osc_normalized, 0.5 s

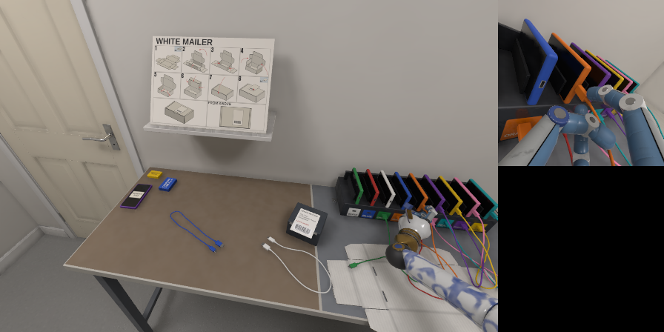R 677 -360 109, 82 -58 0, -58 -82 0, 25, tips 0 28 101, 14 9 146, -14 9 146. Base. Camera 26 165 720, 79 13 -60, 17 -99 0

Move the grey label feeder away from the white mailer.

[-0.021, 0.053, -0.002, 0.000, 0.000, 0.000, 0.68, 0.000, 0.001, 0.004, -0.004, -0.005, 0.007, 0.000, 0.000, 0.000, 0.000, 0.000, 0.000]
